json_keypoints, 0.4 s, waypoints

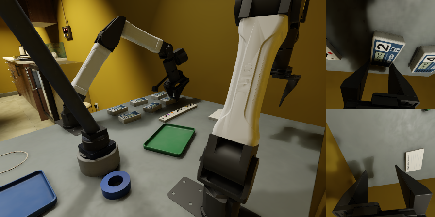R 398 -292 922, 1 5 -100, 3 100 5, 75. L 513 137 819, 36 -10 -93, 28 96 1, 50. Camera -170 -369 1094, 71 60 -36, 64 -77 -4
{"right": {"points": [396.4, -297.9, 1041.4, 396.8, -339.9, 919.4, 399.5, -245.1, 923.7]}, "left": {"points": [469.9, 148.9, 930.1, 522.8, 170.7, 819.1, 503.3, 103.9, 818.5]}}

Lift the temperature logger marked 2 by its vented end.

{"right": {"points": [396.0, -293.9, 1040.2, 397.3, -312.6, 919.5, 398.8, -267.3, 921.1]}, "left": {"points": [467.7, 149.7, 931.4, 517.1, 167.4, 819.5, 500.4, 110.2, 818.9]}}
